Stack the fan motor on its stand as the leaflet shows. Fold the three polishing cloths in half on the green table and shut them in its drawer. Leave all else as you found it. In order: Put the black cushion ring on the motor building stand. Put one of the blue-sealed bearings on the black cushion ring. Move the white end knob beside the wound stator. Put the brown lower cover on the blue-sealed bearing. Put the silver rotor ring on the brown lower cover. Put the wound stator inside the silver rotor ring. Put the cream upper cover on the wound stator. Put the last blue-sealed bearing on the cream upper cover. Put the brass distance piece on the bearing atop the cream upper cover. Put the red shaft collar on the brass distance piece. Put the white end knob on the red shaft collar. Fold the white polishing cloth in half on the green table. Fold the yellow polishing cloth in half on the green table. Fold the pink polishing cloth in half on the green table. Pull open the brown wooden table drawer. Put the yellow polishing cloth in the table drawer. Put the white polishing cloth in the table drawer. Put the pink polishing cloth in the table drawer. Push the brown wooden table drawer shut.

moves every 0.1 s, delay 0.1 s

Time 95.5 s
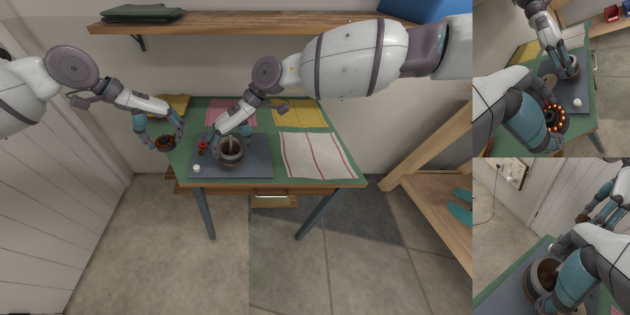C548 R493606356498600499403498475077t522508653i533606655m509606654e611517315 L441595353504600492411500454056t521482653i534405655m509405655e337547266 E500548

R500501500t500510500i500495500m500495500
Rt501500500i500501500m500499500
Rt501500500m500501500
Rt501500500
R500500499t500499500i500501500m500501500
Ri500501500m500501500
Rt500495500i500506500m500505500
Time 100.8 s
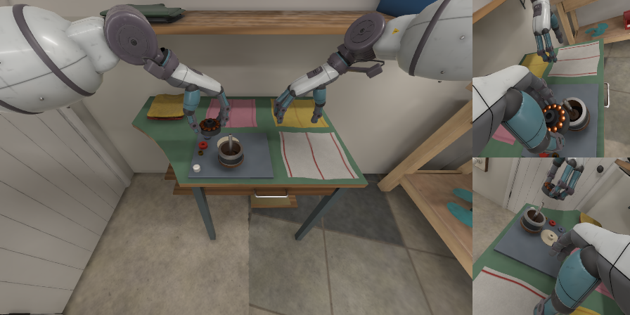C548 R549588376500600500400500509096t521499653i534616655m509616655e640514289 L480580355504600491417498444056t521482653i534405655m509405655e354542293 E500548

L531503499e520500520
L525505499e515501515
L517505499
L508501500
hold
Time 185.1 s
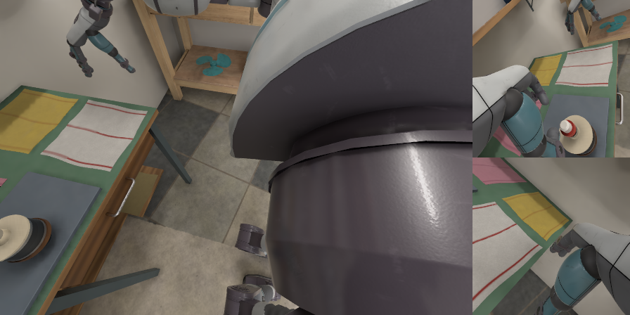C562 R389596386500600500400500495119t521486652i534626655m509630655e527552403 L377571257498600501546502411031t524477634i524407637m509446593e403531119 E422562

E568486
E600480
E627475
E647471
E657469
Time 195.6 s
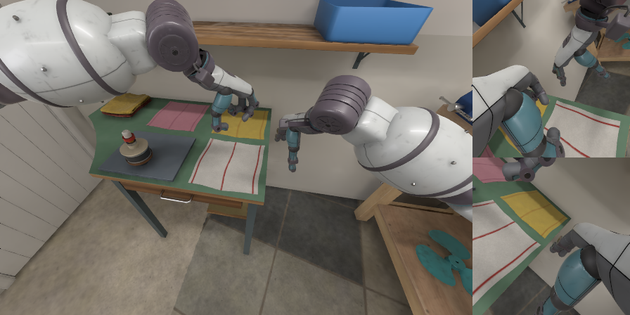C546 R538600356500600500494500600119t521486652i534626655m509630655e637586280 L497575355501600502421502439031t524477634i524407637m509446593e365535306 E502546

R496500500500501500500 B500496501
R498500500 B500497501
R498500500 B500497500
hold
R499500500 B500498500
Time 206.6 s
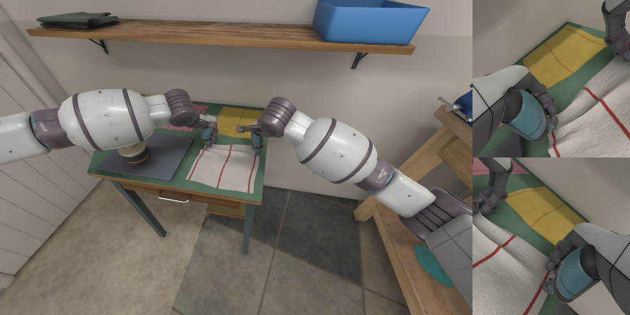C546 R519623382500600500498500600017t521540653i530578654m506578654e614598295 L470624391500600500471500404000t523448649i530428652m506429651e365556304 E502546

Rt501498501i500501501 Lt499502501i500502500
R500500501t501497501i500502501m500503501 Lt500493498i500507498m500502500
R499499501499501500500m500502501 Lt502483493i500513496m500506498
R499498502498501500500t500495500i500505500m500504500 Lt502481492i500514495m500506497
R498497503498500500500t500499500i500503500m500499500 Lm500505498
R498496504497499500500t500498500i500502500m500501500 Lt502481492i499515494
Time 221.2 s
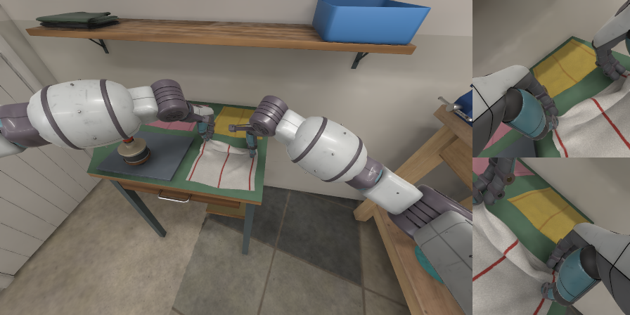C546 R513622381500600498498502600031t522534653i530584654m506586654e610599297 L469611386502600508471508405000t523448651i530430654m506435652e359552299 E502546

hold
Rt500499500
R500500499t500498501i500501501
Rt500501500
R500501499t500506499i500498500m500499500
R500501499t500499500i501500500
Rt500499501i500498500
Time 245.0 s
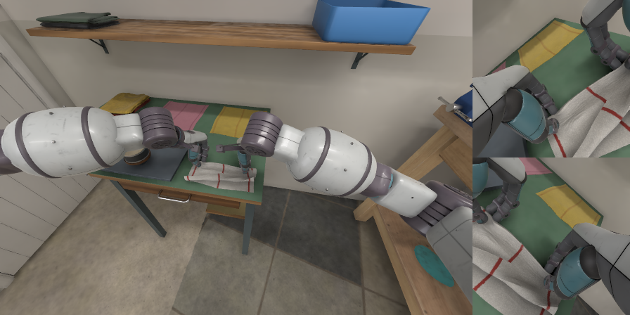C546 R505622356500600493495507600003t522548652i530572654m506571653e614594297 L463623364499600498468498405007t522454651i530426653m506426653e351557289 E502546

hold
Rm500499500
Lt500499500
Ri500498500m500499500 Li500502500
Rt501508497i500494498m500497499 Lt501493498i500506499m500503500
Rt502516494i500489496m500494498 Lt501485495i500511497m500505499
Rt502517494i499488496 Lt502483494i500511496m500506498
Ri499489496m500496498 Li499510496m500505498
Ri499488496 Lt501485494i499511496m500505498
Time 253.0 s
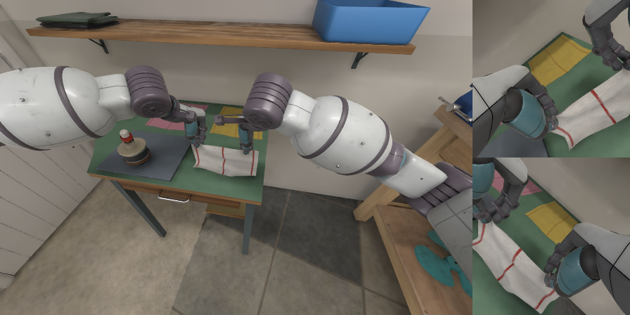C546 R506602360500600497495503600000t522551651i530569654m505566652e612585304 L464603368499600497468497405000t522449651i529430654m506432653e351547291 E502546

R501509509499500500500 L501509509499500501500
R502508509499500500500 L501509509499500501500
R502509508499500500500 L502509509
R502509508499500500500 L502508509499500500500
R501508509499500500500 L502508509499500500500
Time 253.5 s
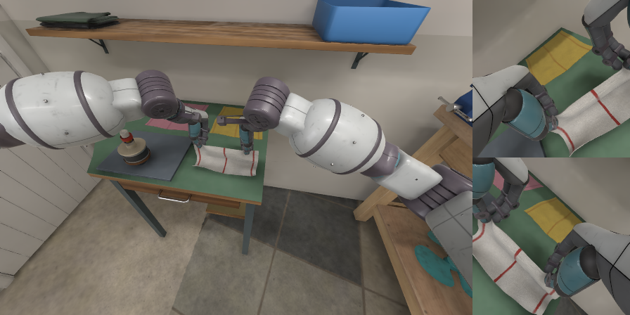C546 R507606363500600495495505600000t522551651i530569654m505566652e612587303 L465607372498600496468495405000t522449651i529430654m506432653e354549294 E502546

R502508509498500500500 L502508509499500500500
R502508509 L501509509499500501500
R502508509499500500500 L501508509498500501500
R502508509499500500500 L502508509
R502509509498500500500e500499501 L502508509499500500500
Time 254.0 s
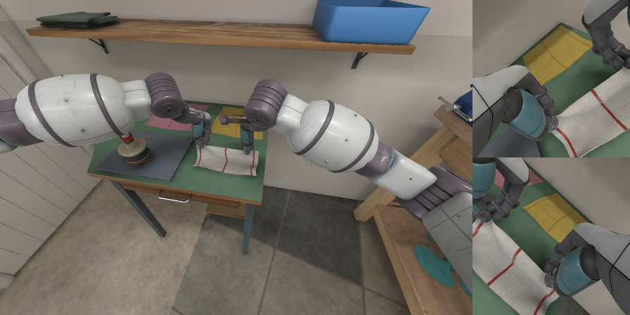C546 R508611369500600492495508600000t522551651i530569654m505566652e611588303 L465612377497600492468492406000t522449651i529430654m506432653e357551298 E502546

R501509509 L502509509499500500500e506500506
R502508509499500500500 L502508509499500501500
R502507509499500500500 L502508509499500501500
R502508510499500500500 L502509509498500501500
R501508510499500500500 L501508509
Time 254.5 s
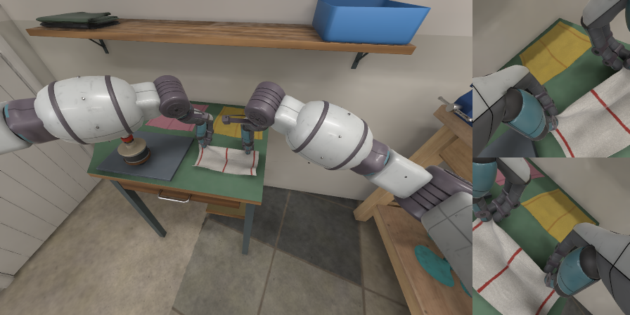C546 R509615374500599489495511599000t522551651i530569654m505566652e610588303 L467616382496599490468489406000t522449651i529430654m506432653e361552301 E502546

R501508509499500500500 L501507510499500500500
R502507509499500500500 L502507510
R502507510 L502507510
R502507510 L502507509500500500500
R502506508499500500500 L501505508499500500500
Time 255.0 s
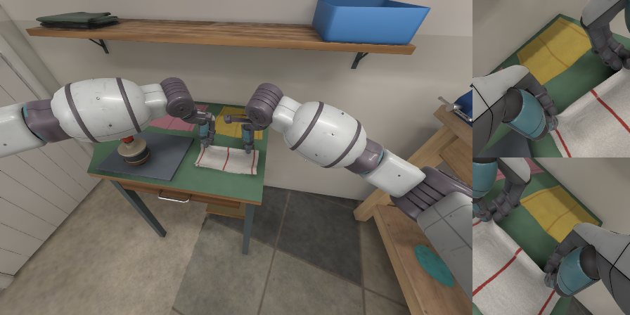C546 R509619378501599487495513599000t522551651i530569654m505566652e609589304 L468620386496599488468487406000t522449651i529430654m506432653e364554304 E502546

R502504505 L501504506
R500502503
R500501501
hold
hold
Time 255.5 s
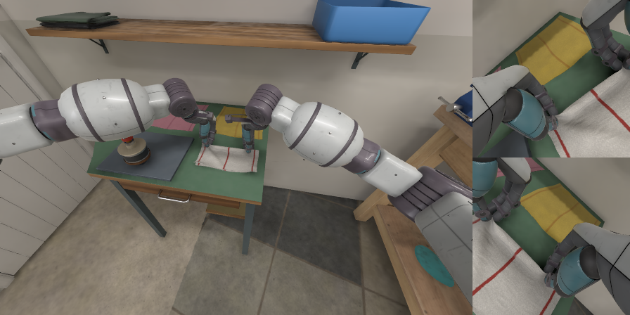C546 R510621381501599486495514599000t522551651i530569654m505566652e608589304 L468622389496599487468487406000t522449651i529430654m506432653e366554305 E502546

R500499500501500500500t502516494m501496499 L500499500
Rt501511496i499491497m501498500 L500499500501500500500t501489497i500509497m500502499
R500498500502500500500t500498500i499500500m500505501 L500497501503500500500t500503500i500500499m500495500
R501496500504500500500t500493502i500503501m500506502 L500496500504500499500t499508502i500498501m500495501
R501494500504500501500t500489502i500507501m500509501 L500495500504500499500t499513502i500493501m500492501
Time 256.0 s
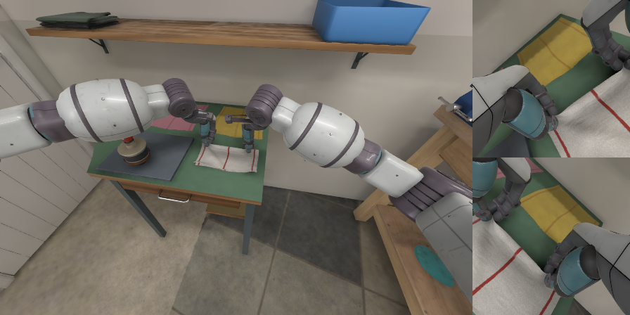C546 R510620381501599488494512599000t522551651i530569654m506567653e608589304 L468621389496599489468488406000t522449651i529429654m506430653e366554305 E502546

R501494500504500501500t500492502i500504501m500504501 L500495500503500499500t500509502i501495501m500496501
R501494501504500500500t500494500i500505500m500504500 L500494501503500498500t500507500i500495500m500495500
R501494501504500500500t500499500i500501500m500501500 L500493501503500498500t500501500i500499500m500499500e496496497
R501493501503500500500t500496500i500504500m500504500 L500493502504500499500t500504500i500496500m500496500
R502493501503500500500t500498500i500501500m500502500e504495500 L500493502504500499500t500502500i500498500m500498500
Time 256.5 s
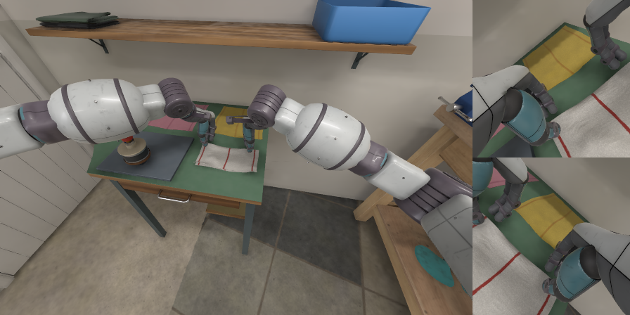C546 R510617381500600496494504600015t521540653i530576655m506576654e611589302 L468618390499600496468496405019t521461653i530423654m506422654e364554303 E502546

R502494502504500500500t500495500i500504500m500504500 L501495502503500499500t500505500i500495500m500495500
R502494502504500500500t500499500i500501500m500501500 L501494502503500499500t500502500i500498500m500499500
R502495501503500500500t500496500i500504500m500504500 L501494502504500499500t500504500i500496500m500496500
R502494502503500500500t500499500i500502500m500502500 L500494502504500499500t500502500i500498500m500498500
R501495502503500501500t500496500i500505500m500505500 L500496501503500499500t500505500i500495500m500495500
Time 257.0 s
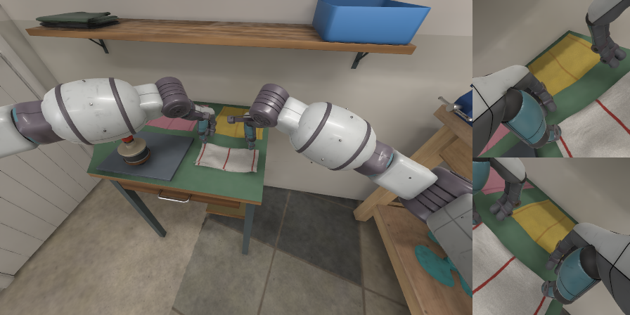C546 R512613382500600502494498600025t521535653i530580655m506581654e613588302 L468614391500600503468503405029t521467653i530417654m506417654e362553302 E502546

R501497501502500501500t500493500i500507500m500507500 L500497501502500499500t500507500i500493500m500493500
R501499500501500500500t500490500i500509500m500509500 L500498501t500510500i500491500m500491500
Rt500489500i500510500m500510500 Lt500511500i500490500m500490500
Rt500489500i500511500m500510500 Lt500509500i500492500m500492500
Rm500507500
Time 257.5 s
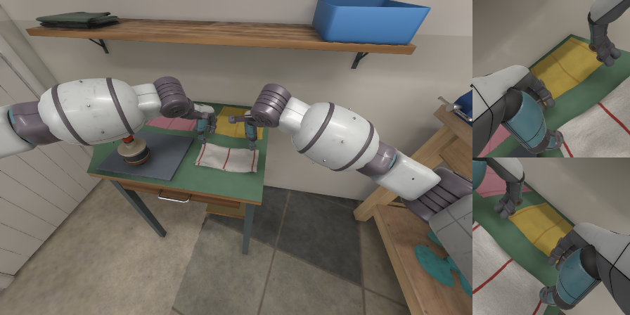C546 R512612383499600505494495600049t521524653i530593655m506593654e614588301 L468613392502600505468506406053t521479653i530405655m506405654e361554301 E502546

hold
Ri500501500
Rt500501500i500499500m500499500 Lt501500500
R501500504501500500500t500499500i500501500m500501500 L500501504t501501500i500499500m500499500
R503500509502501500500i500501500 L502501509501500499500t501500500m499500500
R505500516502501500500t500497500i500502500m500503500 L503500517502499499500t500502500i500498500m500498500
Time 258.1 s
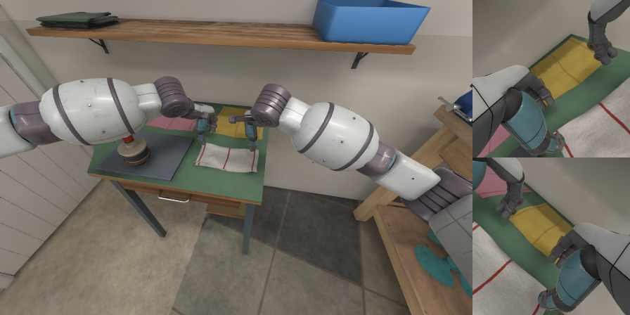C546 R512612384500600506495494600060t521518653i530598655m506598655e614588301 L469613393502600505468506406060t522482653i530402654m506402654e362554301 E502546

R507501522502501500500t500499500i500501500m500501500 L504500523503499499500t500501500i500499500m500499500
R508501526503501500500t500497500i500503500m500503500e499496503 L505500526503499499500t500503500i500497500m500497500e512500511
R508500527504501500500t501500500i500501500m500501500e499496503 L505500527503498499500t500501500i500499500m500499500e513500511
R508499526504502500500t500497500i500503500m500503500e498498502 L505499527504498499500t500503500i500497500m500497500e513502511
R507500525504502501500e497499502 L506501526504499499500t500503500e513504510
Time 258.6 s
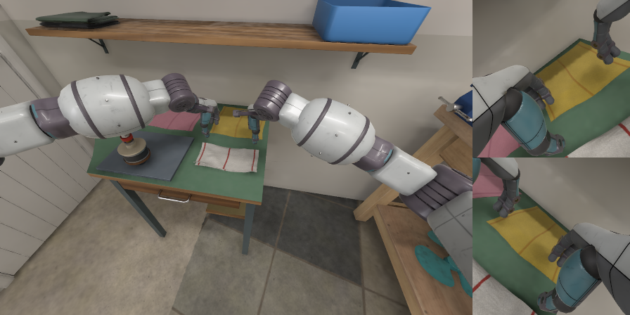C546 R516612397500599511497489599065t521516653i530601655m506601655e612586303 L471613406503599510470511405065t521484653i530399654m506399654e367555306 E502546

R507501526 L505502527e514501511
R508502527500500500500t500499500 L505502527500499500500e517501513
R507503527499500500500 L505502528499499501500e519499514
R506503527498500500500 L505502528499500501500
R506502527 L505502527499500501500
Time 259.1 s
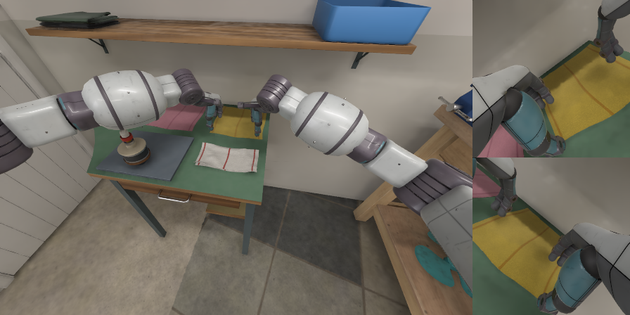C546 R520613411499599511498489599069t521513653i530603655m506603654e609585306 L474614420503599511471511405069t521487653i530397654m506397654e376555313 E502546

R507502527499500500500 L505502527498500501500
R506504526498500500500 L505502527
R506504526498500500500 L505503528499500500500
R506505526497500500500e486492510 L505506527497500501500e527498514
R506507526496500500500e484491512 L505507527496500502500
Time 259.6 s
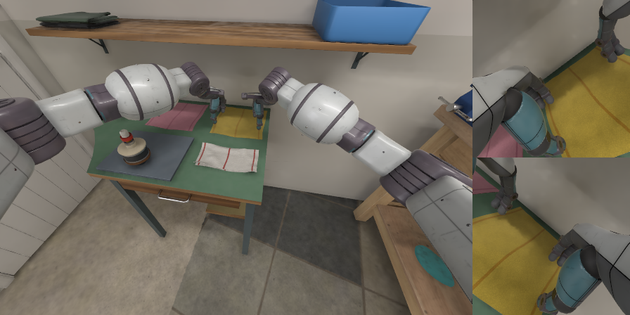C546 R523615425499600506498494600069t521513653i530603655m506603654e602583311 L476616435502600507471507405069t521487653i530397654m506397654e388556320 E502546

R506508522496501500500e484493511 L505506523496500502500
R504508516496500500500 L504508516496500501500
R502504510498500500500 L501505509
R500503503 L500504503
R500504500 L500503500
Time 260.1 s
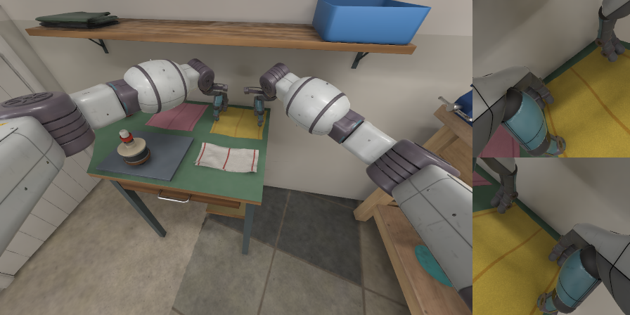C546 R525618433499600499498501600069t521513653i530603655m506603654e595579315 L478620443500600500471500404069t521487653i530397654m506397654e401555326 E502546

R500505500 L500504500
R500507500 L500506500
R500506500 L500507500
R500505500 L500505500
R500503500 L500503500
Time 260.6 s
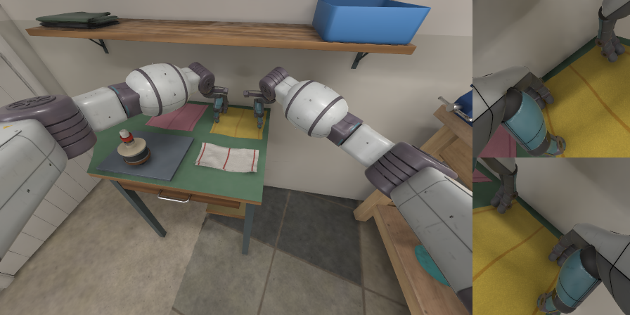C546 R525621433500600500498500600069t521513653i530603655m506603654e595581315 L478622443500600500471500404069t521487653i530397654m506397654e401557326 E502546

R500502500
L500501500
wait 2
R500501500 L500501500
L500502500
R500501500
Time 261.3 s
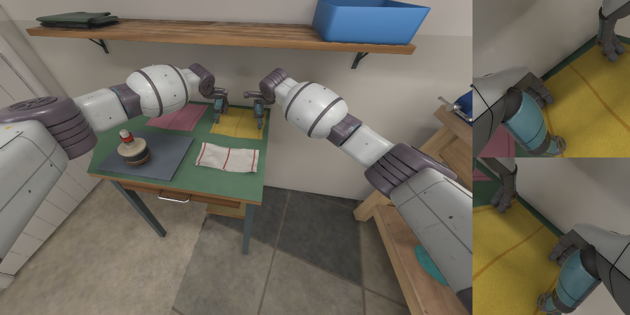C546 R525622434500600500498500600069t521513653i530603655m506603654e595581315 L478623443500600500471500404069t521487653i530397654m506397654e402558326 E502546

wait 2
Rt500501500i500499500m500499500 Lt500499500i500501500m500501500
R500501500
Rm500499500 Lt500498500
Rt501504500i500498500 Lt500495500i500503500m500501500
Rt501508500i500495500m500497500 Lt500492500i500505500m500502500
Lt500492500m500503500
Rt500506500i500496500m500496500 Lt500494500i500504500m500504500
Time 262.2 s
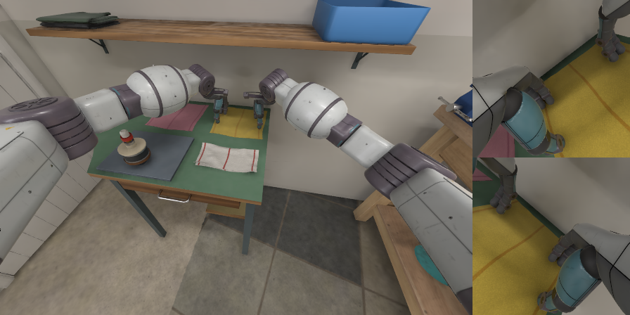C546 R525622434500600500498500600064t522517653i530600655m506603654e595581315 L478623443500600500471500404062t521482653i530401654m506398654e402558326 E502546

Rt500505500i500496500m500495500 Lt500495500i500503500m500504500
Rt500505500m500495500 Lt500495500i500504500m500504500
Rt500504499i500496499m500495499 Lt500497500
Rt500504499i500496499m500496499
Rm500497500 Lt500501500i500499500
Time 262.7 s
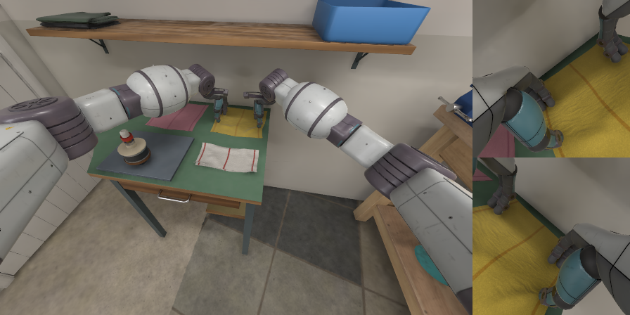C546 R525622434500600500498500600051t522524653i530595654m506596654e595581315 L478623443500600500471500404050t522475653i530407655m506404654e402558326 E502546

Rt500504500i500497500m500498500 Lt500502500i500499500m500501500
Rt500502500m500498500 Lt500503500
Rt500504500i500497500m500497500 Lt500501500m500499500
Lt500496500i500502500m500501500
Rt500504499i500498500m500497500 Lt500499500i500501500
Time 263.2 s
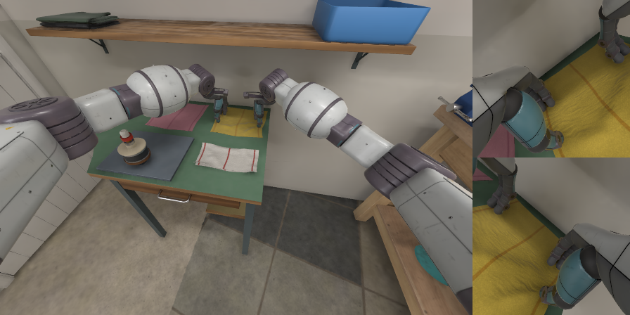C546 R525622434500600500498500600044t522527653i530590654m506593654e595581315 L478623443500600500471500404052t521477653i530406655m506405654e402558326 E502546

Ri500498500 Lm500500501
Rt500501500i500499500m500498500 Lt500497500i500503500m500501500
Lt500493499i500505499m500502499
Rt500502500i500499500m500498500 Lt500493499m500503499
Lt500494499i500503500m500503500
